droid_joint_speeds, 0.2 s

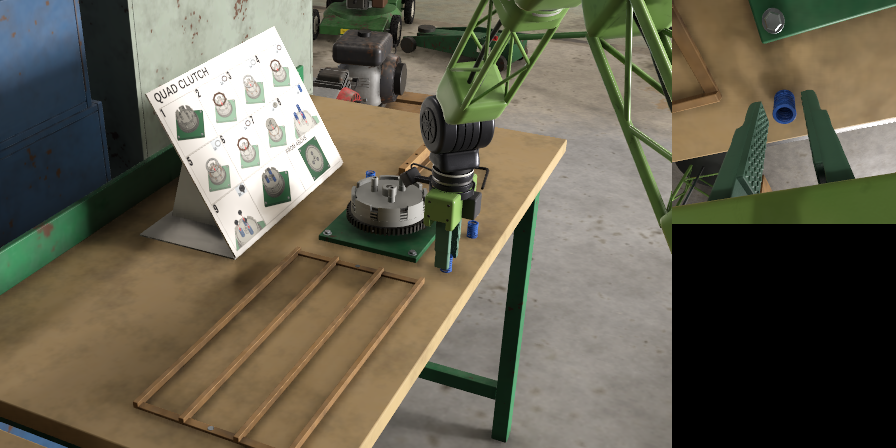R joints 18 44 99 0 36 -46, 846 -258 15, 0 0 -100, 46 -89 0, 31. Torso joints 578. Base. Camera -67 646 765, 71 -53 -47, -60 -80 1

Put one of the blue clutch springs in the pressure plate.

[0.00, 0.00, 0.00, 0.00, 0.00, 0.00, 0.89, 0.000, 0.000, 0.000, 0.00]
